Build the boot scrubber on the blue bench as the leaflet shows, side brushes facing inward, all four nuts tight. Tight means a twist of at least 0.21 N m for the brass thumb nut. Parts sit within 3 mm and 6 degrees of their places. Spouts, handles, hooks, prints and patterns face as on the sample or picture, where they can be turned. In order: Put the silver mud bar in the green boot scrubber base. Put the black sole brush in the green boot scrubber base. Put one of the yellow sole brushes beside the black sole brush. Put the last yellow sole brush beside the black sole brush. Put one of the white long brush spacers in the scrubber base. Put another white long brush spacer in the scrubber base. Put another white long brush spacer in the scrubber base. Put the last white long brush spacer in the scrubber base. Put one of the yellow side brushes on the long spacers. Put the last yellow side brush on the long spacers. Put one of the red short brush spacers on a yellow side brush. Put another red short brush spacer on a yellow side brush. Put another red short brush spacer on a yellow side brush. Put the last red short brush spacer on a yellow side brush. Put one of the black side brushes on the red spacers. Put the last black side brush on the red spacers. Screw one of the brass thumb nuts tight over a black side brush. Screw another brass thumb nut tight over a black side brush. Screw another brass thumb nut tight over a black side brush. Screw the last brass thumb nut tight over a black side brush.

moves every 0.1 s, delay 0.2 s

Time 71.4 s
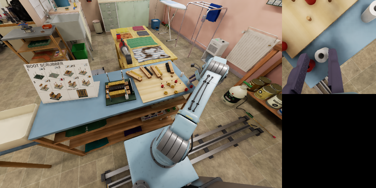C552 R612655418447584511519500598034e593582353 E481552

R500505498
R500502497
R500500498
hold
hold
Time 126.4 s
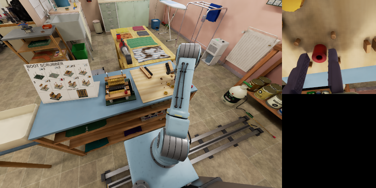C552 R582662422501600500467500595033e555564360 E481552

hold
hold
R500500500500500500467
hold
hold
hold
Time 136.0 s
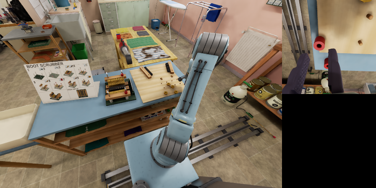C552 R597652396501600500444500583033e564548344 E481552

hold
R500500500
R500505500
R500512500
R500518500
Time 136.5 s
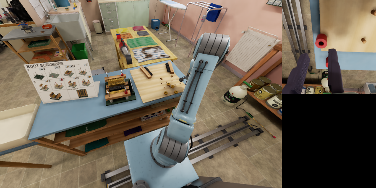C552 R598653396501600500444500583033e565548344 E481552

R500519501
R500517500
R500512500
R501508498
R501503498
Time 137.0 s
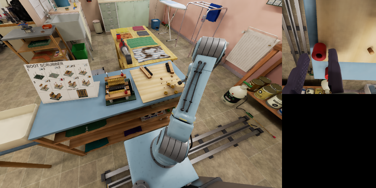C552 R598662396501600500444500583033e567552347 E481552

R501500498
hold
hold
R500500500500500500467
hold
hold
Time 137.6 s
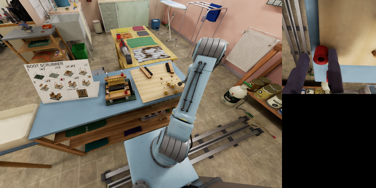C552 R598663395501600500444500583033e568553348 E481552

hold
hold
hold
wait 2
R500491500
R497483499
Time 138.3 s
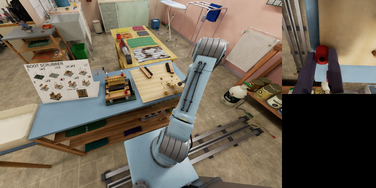C552 R598663395501600500444500583021e568553348 E481552

R485478497
R470479494
R458481492500501500500
R452484491
R451487490
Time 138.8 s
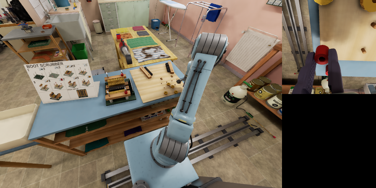C552 R592655394501600500444500583021e562547344 E481552

R450487490500501500500
R450486490
R449485491
R450485490
R451486490500501501500
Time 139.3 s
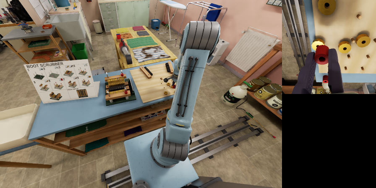C552 R564647389501600501446500584021e545536336 E481552

R451487491
R449486491
R450486490
R450486490499501500500
R449485491
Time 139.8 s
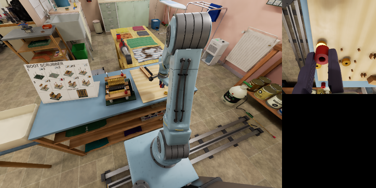C552 R536639384500600501447499585021e531530326 E481552

R450486491
R451486490500501500500e487496487
R449486490
R451486491
R449486490
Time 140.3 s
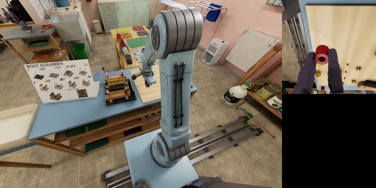C552 R508631379501600501448500585021e520526318 E481552

R450486490500501501500
R451486491
R450486491
R449486490
R451486490500501500500
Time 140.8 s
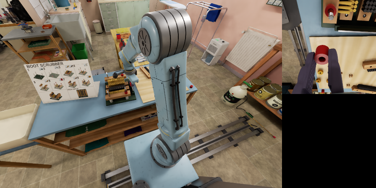C552 R481623374500600501449499586021e512526313 E481552

R449486490
R449489491
R452493491
R464511493
R477528496500501500500
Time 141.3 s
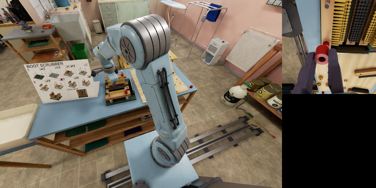C552 R453615368500600501450499587021e501529312 E481552

R490530499
R498522500
R501511500
hold
R500501500
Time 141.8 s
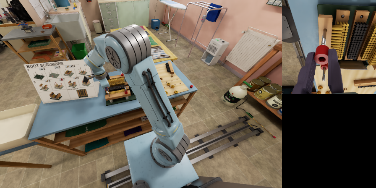C552 R441626366500600501451499587021e491535316 E481552

hold
R500500500
hold
hold
hold
hold
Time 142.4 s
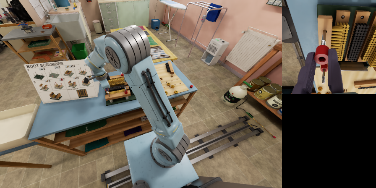C552 R441627366500600501451499587021e491535316 E481552

R500502499
R500504499
R500505500
R500505501
R500506500
R500509500
R500516500
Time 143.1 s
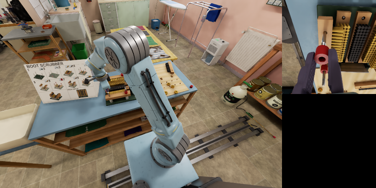C552 R441629366500600501451499587021e491535317 E481552

R500523500
R500527500
R500526500
R500519500
R500512500
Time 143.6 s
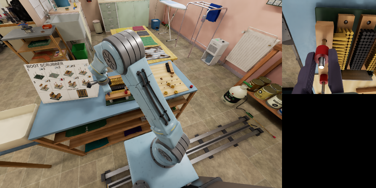C552 R441638366500600501451499587021e487539320 E481552

hold
hold
hold
R500500500500500501510
R500500500500500501508
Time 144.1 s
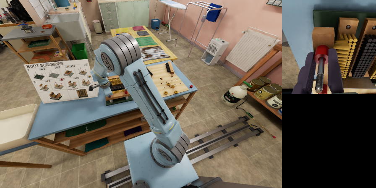C552 R441644366500600501451499587021e485541322 E481552

R500500500500500500500
hold
hold
hold
hold
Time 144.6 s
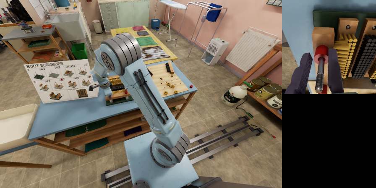C552 R441644366499600501451499587029e485541322 E481552

hold
R500501500
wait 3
R500487501
R499473502
R499461501
R501457501500500500504
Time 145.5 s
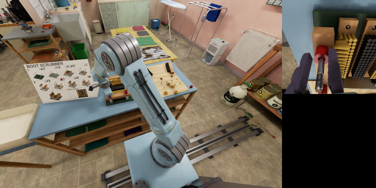C552 R441643366499600501451499587029e486540321 E481552

R510457503500499500500
R521461505500498500500
R535480508500496500500
R547499510500495500500
R552509513500495500500e526492504
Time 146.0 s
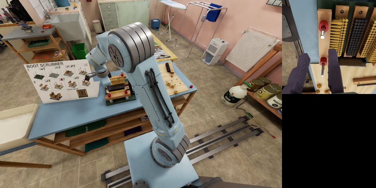C552 R444622367499600501450499587033e495532314 E481552

R552511512500495499500e524494506
R552512512500495499500
R551512512500495500500
R550511512500495500500
R552511512500495500500
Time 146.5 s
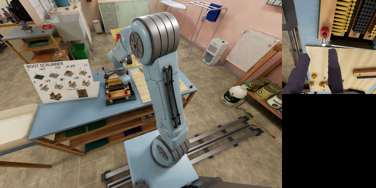C552 R473624374500600501441499581033e509528316 E481552

R552512512500495500500
R551511512500495499500
R552512512500495499500
R552512512500495500500
R552511513500495500500
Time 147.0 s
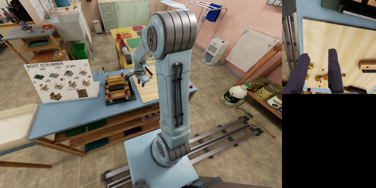C552 R501630380500600501434499575033e519527320 E481552

R550511512500495500500
R552512512500495499500
R552511512500495499500
R551511512500495500500
R552512512500495500500
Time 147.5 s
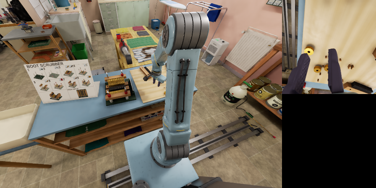C552 R530637387500600501426500568033e530530327 E481552

R552512512500495500500
R550511512501495500500
R551511512501495499500
R552511512500495499500
R551511512500495500500
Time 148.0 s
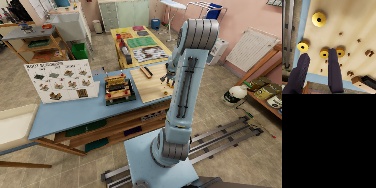C552 R559643393500600501420500560033e545536336 E481552

R552512512500495500500
R551512512500495500500e534520510
R552511513500495500500
R552511512501495500500
R548511512501495499500
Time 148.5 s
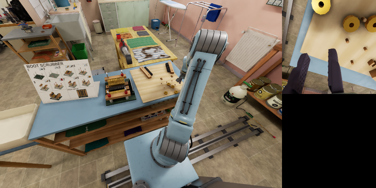C552 R587649400501600500414500552033e562546343 E481552

R539509509500496499500
R529507507500497500500
R514503504
hold
hold
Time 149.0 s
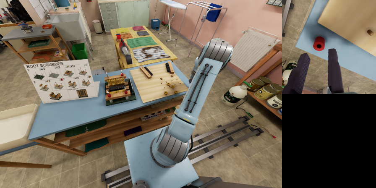C552 R611654405501600500410501544033e576558347 E481552

hold
hold
R500508500
R500516500
R500520500
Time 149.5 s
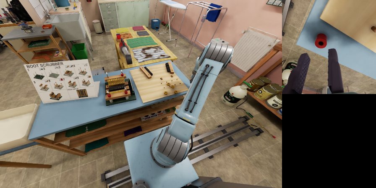C552 R612655405501600501410501544033e577558347 E481552

R500518500
R500515500
R501511499
R502506499
R502502499
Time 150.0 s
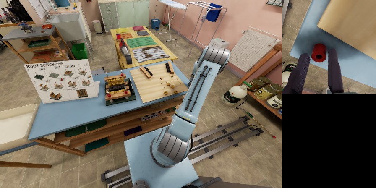C552 R612664405501600500410500544033e579563350 E481552

hold
R501499500500500500467
hold
hold
hold
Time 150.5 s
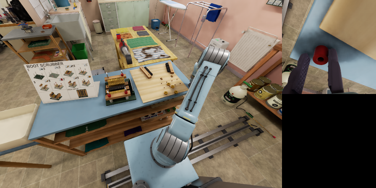C552 R613665405501600501410501544031e579564350 E481552

hold
hold
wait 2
R500492500
R497483500500499500500
R485480500500496500500
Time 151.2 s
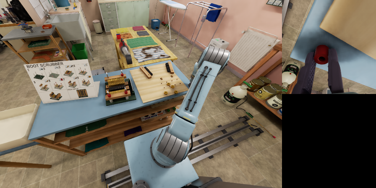C552 R613665405501600501410501544021e579564350 E481552

R470481501500492500500
R458483501500488500500
R451486501500486500500
R449489502500486500500
R448489502500486500500
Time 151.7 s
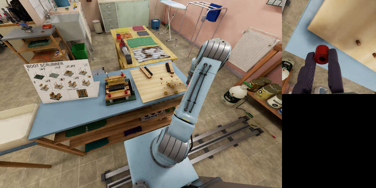C552 R601655405501600501406501534021e572555347 E481552

R450489501500486500500
R449488501500486500500
R449488501499487500500
R449489502499486500500
R450489502500486500500
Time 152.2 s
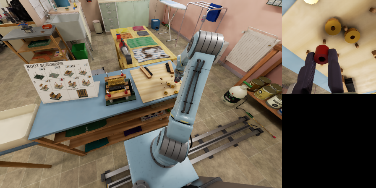C552 R573649406501600501400501507021e558546345 E481552

R449488501500486500500e482492496
R449489501500486501500e483494497
R450489502500486501500e480496498
R450489502500486500500e479497498
R449488502500486500500
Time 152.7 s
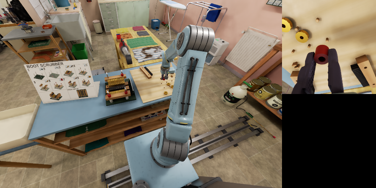C552 R545643407501600501402501481021e546542343 E481552

R449489502500487500500
R449489501500486500500
R449488501500486500500
R450489501500486500500
R450489502500486500500
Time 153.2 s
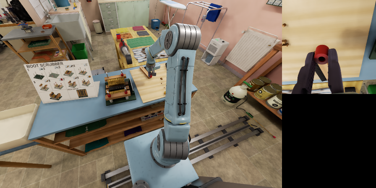C552 R517636408501600501411501455021e534540343 E481552

R448489502500486501500
R449489502500486501500
R449488502500486500500
R449489501500486500500
R450489501500487500500
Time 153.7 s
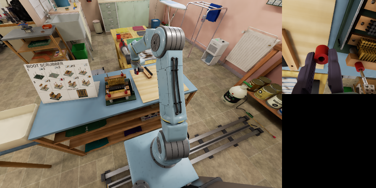C552 R488630409500600501426501433021e522543344 E481552

R449488502500486500500
R449489502500486500500
R448489501500486500500
R450489501500487500500
R449489502500486501500
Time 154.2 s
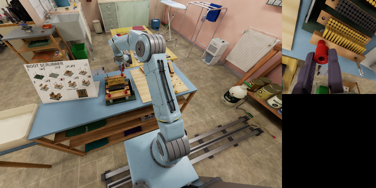C552 R460623410501600501446501416021e507550348 E481552

R450491502500486501500
R457502502500488500500
R467513501501491500500
R482519501
R494518500
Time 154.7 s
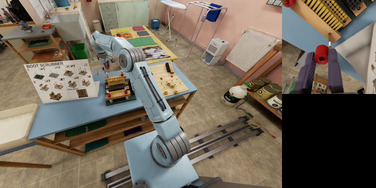C552 R433619411500600501469501405021e488565351 E481552

R500511501500500500500
hold
R500500500
hold
hold
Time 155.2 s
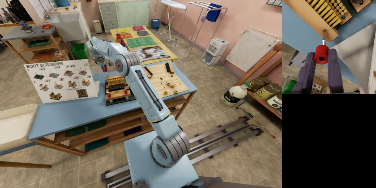C552 R429626412500600502473502404021e485571352 E481552

R500502500
R500504499
R500505500
R500505500
R500507500
R500509500
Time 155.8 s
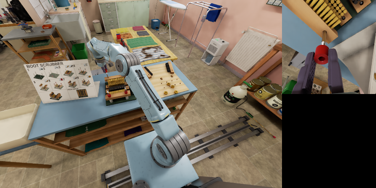C552 R429628411500600502473502404021e485571352 E481552

R500516500
R500524500
R500527500
R500525500e503509507
R500519500
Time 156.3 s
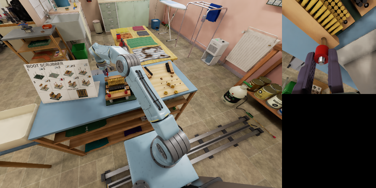C552 R429637411500600501473501404021e485572353 E481552

R500512501
R500505500
hold
hold
R500501500500500500510
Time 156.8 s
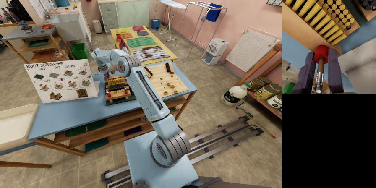C552 R429644412500600502473502404021e485575356 E481552

R500501500500500500508
hold
hold
hold
hold
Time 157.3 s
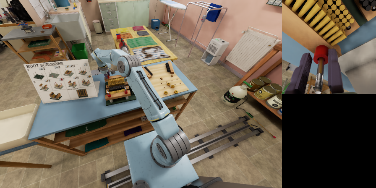C552 R429644411500600502473502404029e486575356 E481552

hold
R500488499
R500475498
R500465498
R501462500500500500540
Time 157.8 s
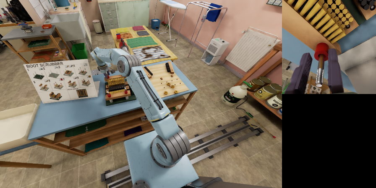C552 R429643411500600502473501404029e486575355 E481552

R511463505499503500540
R523470509499507500540
R536484514500511500500
R544497516500513500500
R548504519500514500500
